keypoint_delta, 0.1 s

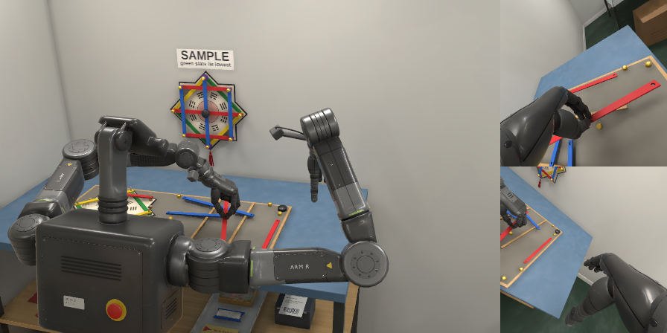R 156 576 1206, 0 100 0, 28 0 96, 96, tips 15 -12 123, 21 106 124, 4 106 125, -13 107 122, -28 104 102. L -96 771 1439, -1 100 0, -100 -1 -6, 0, tips 15 -41 123, 23 -53 124, 6 -57 125, -10 -42 56, -22 -42 51. Base. Camera 853, -1 39 92, 100 3 0

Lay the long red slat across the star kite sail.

R500500500500500500501500500 L448500523500500496499500503t500495498i500501500m500503499r500500500l501501500 B500500500
